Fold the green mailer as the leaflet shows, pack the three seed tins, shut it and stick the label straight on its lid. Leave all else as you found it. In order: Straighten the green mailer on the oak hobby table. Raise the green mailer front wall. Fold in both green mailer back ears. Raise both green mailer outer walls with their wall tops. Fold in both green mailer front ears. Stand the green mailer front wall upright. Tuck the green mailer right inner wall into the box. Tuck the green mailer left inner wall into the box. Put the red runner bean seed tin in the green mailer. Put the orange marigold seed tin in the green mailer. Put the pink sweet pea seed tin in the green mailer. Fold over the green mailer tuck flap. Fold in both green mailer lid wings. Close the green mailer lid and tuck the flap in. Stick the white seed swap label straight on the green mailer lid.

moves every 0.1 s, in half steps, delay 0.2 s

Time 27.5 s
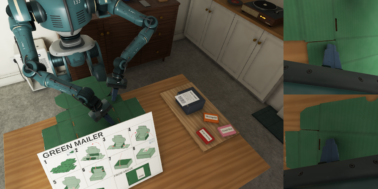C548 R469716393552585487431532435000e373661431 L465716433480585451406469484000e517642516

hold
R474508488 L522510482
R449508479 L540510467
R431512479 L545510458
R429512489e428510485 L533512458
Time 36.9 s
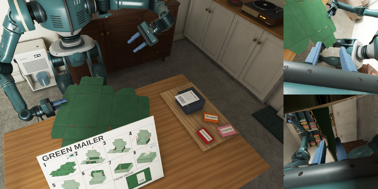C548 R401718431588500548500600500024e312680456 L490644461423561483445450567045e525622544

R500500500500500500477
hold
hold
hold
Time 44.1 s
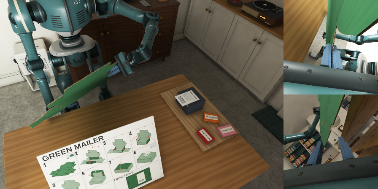C548 R407727442587451492525558422039e340697488 L462667433419557489451443566002e518633513

R441476467483504541500 L522488513491508494500e508482512
R447444462488494526500 L520488512489508494500e507486514
R457420462492484507500 L520490512491508494500e506490511
R467404464498476491500 L522490513491508494500
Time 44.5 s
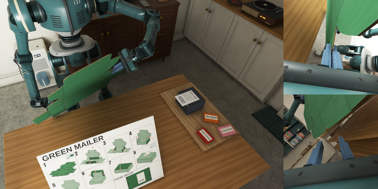C548 R396726437598483491501552415039e320693498 L467664436421561490452450572002e519630515

R473398464499474484500 L522490513491508494500
R477398463499474485500 L521490515489508496500
R480400461497474487500 L521490515489508496500
R484402458493476492500e484480429 L523492515491506496500
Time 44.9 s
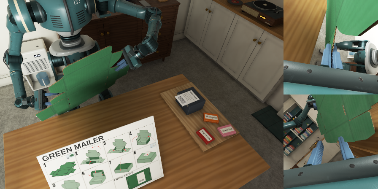C548 R389705429597478508518550415039e309689489 L472662438424564490454458578002e520628518

R491404455490478498500e485474425 L524492513491506496500
R500408453487480505500 L514494509493506496500
R507414448481484512500 L505496503
R514418444476488519500
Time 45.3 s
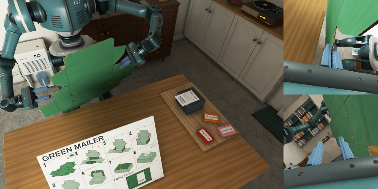C548 R386684419594476526535544417039e306684474 L477660441426566489457465583002e522628522

R517424440472490525500
R520428435470494528500
R523432431467496532500
R521434427464496533500
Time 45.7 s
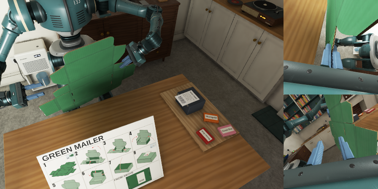C548 R389667406592498538536534413039e306676455 L477660442426567490458466584002e522627522

R520436424464496533503
R523442429466492536500
R529452439469486539504
R540474467482476539500
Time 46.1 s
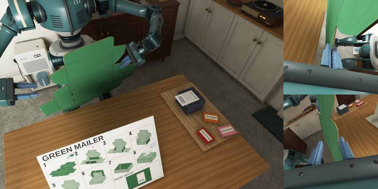C548 R394653390587531538533519408042e312661435 L477660441426567490457466584002e522627522

R547498502496466540500
R552518525506462540500e586438459
R550524535511462537500e578436469
R529518527509474524503e553458482
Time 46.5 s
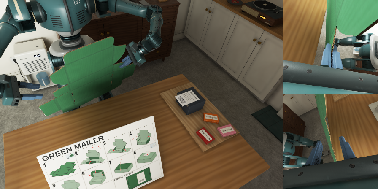C548 R403650386564558550547523415043e329646420 L477660441426567490457466584002e522627522

R510508510
R500502502
hold
R502500500
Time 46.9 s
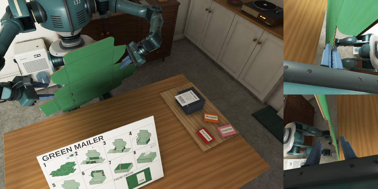C548 R408653390547563562555534424046e341637416 L477660441426566490458466584002e522628522

R512512513e492502500
R524528530500498500478e487510503
R531538539
R533536538
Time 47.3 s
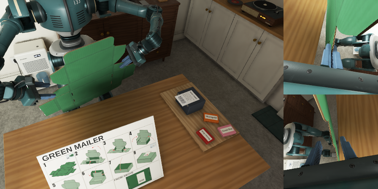C548 R410655392547563562555534424045e340637416 L477660441426566490458466584002e522627522

R523524525500500502500
hold
hold
R500500500500500500477
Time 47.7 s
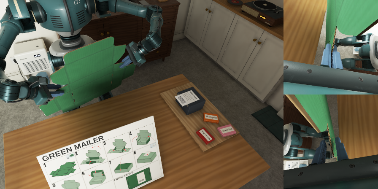C548 R415661399546564562555534424024e339642417 L477660442426567490458466584002e522627522

hold
hold
hold
hold
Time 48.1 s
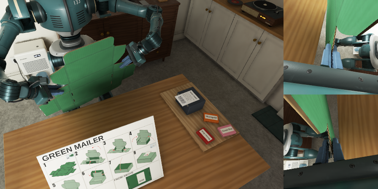C548 R415661399546564562555534424008e339642417 L477660442426567490458466584002e522627522

hold
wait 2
R501518494507504504500 L509520486505498505500
R502538488512508509500 L519538469512498509500
R503546484514510511500 L520548461514500509500
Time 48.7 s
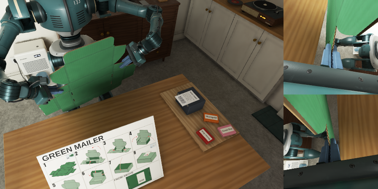C548 R415661399546564562555534424002e339642417 L477660442426566490458466584002e522627522

R503544484512510511500 L518548465512500509500
R503542486512510511500 L517548469512498509500
R502542488512510511500 L517548469512498509500
R503544486512510511500 L515550466512498509500
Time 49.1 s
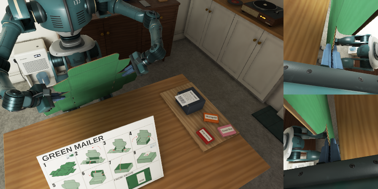C548 R416670396545561565548545424002e343644418 L481669435423563497460455580002e517632511

R503542484509508508500 L515548466509498506500
R510536473489506496500 L520540463488498498500
R518534463468502485500 L523536460466498487500e497504495
R520536461457500479500 L523534460457496481500e515502517
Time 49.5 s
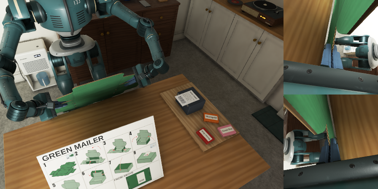C548 R417679393545559567539554426002e349645418 L484680428420560503462446575002e508636498

R518540463456500476500 L523540460455496478500
R515546466456500476500 L520546463454496478500
R514550470454502476500e455528511 L519550469453496480500
R511554476454502476500 L517554477453498480500
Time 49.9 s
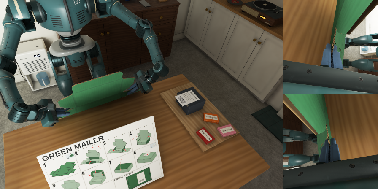C548 R421687386554568550544528415002e347648419 L488689420428568487457472586002e508638498

R508554481456500476500 L512554482453498480500
R502544490456500476500 L508542491455498480500
R498528500456502476500 L504526503455498478500
R494514507456500476500 L500512510454500478500e525518567
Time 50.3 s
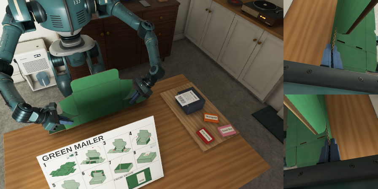C548 R423699381565571527546493411002e338654422 L490700414440571464455508589002e511644506

R492506509455500478500 L498506512455500478500
R492504511455500478500 L498504512455500478500
R492506511455500478500 L497504514455500478500
R492506509455500478500 L497506514455500478500
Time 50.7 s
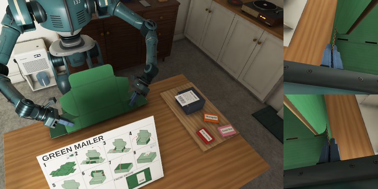C548 R423703382577564505541458419002e326662429 L490704415451564441459542581002e515649520

R492508509457500479500 L498508512455500478500
R494508507458500477500 L498508510455500480500
R495508505459500479500 L500508510459500481500
R495504503474500486500 L500504508474500486500
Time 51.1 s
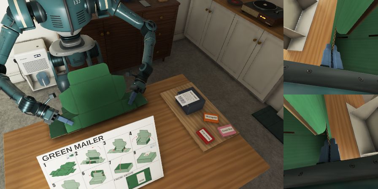C548 R422705384586550487532429437002e317668438 L489706417460550423468571562002e515656531

hold
R498500498496502497500 L504502503
L504504503496500499500
hold
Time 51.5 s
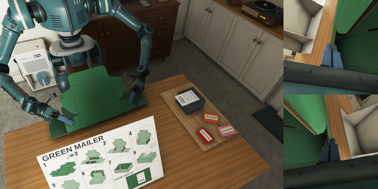C548 R421706385590539480525416452002e315673444 L488707419464538415475584548002e511664537

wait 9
L504502503
hold
hold
R501500494519504506500e501480478 L502502498516498512500e518470483
R502502490542506513500 L506502493536496524500
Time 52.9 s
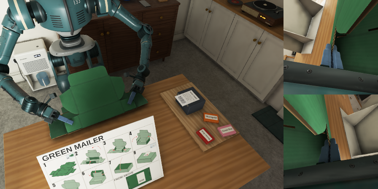C548 R421706385590539479525416452002e315673444 L488707418464538415476584548002e511664537

R503500486552508517500 L506502491545496530500
R504500491553508519500 L508502491547496530500
R504502489551508521500 L508500491547494528500
R504504489551508521500 L508502489547494528500e498466440
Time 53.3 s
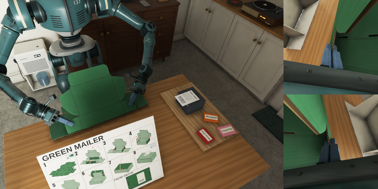C548 R422706383585552489530436429002e317668438 L489708417458552426462564567002e515656530

R505506487551508521500 L508504489547494528500
R504504489551510521500 L506504489547494528500
R504504493545520518500 L506506491542490525500
R502504498538532514500 L503504495534486521500
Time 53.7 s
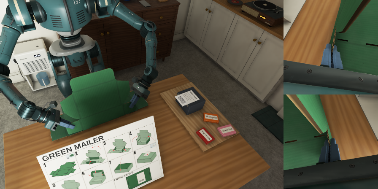C548 R423708381575566507533473410002e327663430 L490709415449566445449527581002e514649517

R499506506527544508500e475494501 L500502498524482513500
R498504512513550505500 L498500502513480507500
R499504516505554503500 L497502505505478503500
R500504518502554502500 L497502505502476502500
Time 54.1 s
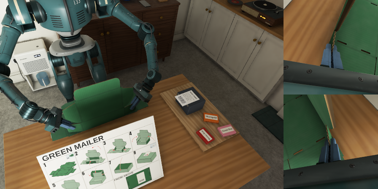C548 R424708381571570505508499400002e330660427 L491710413445570455438502578002e511648508

R502506521502554500500 L497500505500478500500
R503506523502554500500 L497500505500478500500e516482520
R505506524502554500500 L497500504500478500500
R508508520502554500500 L497500504500478500500
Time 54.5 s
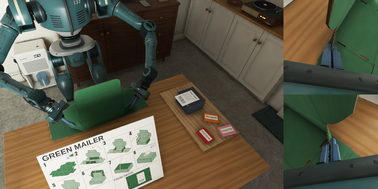C548 R424708384567571477467500405002e321660430 L490710415452570447426500567002e514647514

R511508517502554502500 L495500503502478500500
R513508515502554502500 L495500503502478500500
R514508513502554500500 L496500501502478500500
R516508513504554501500 L495502503502478500500
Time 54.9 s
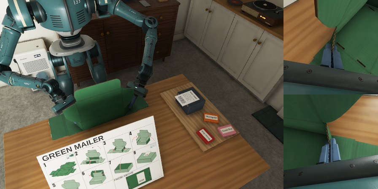C548 R426708388552570451432500427002e324669436 L489710416462570440415500553002e517643517

R516508512504554503500 L495502503504478499500
R518508510504554503500 L493502503504478499500
R519510508502554500500 L493502503502478500500
R519510506502552500500 L493502503502478500500
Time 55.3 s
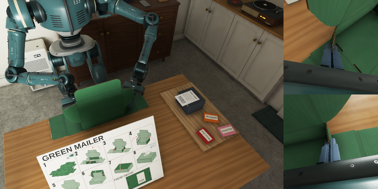C548 R429707390527570434408500462002e339679441 L487710416473570434408500539002e518637517

R520510504502552500500 L493502503504476501500
R520510502504554501500 L494502501504476501500
R519510498502554500500 L494502501504478501500
R519510498502554500500e592472511 L494502501502478500500
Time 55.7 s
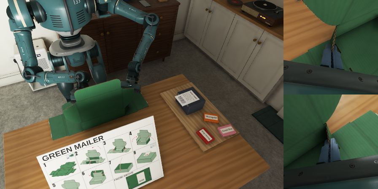C548 R433707391499570429400501502002e359681446 L486710417484570430402500522002e518638518

R517510495502554500500 L494502501502478498500
R516510493502550500500 L494502499504480499500
R511510496502530500500 L498502498502488498500
L500502500502496498500
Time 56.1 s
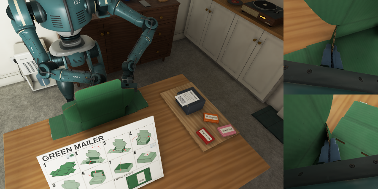C548 R437707390470570436410500543002e380675449 L484710417496570429400500506002e517645520

hold
R500510502502494500500 L498502500502496498500
R495510503502476500500 L494502499502480498500
R489510506502456500500 L488502498502462498500
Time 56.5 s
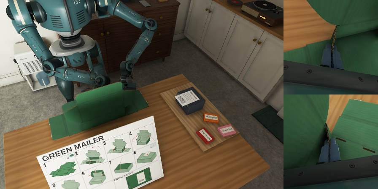C548 R437707390464570439414500550002e387671450 L484710417498570429400500502002e516647520

R482510507502448500500 L484502497502454498500
R481510504502446500500 L482502496504454501500e467532462
R481510504502446500500e403524484 L484502497504452501500e462528455
R481510502502446500500 L485502495504452501500e459526453
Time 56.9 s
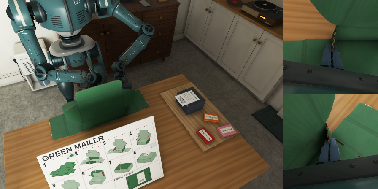C548 R435707391485570431402500522002e374678449 L482710416519570431403500474002e512654517

R482510500502446502500 L485502493504454501500e453524449
R482510498502446502500 L487502493504454501500e449522449
R482510496500446502500 L488502491502452500500e446518448
R482510496500446500500 L488504489502452500500e443516451
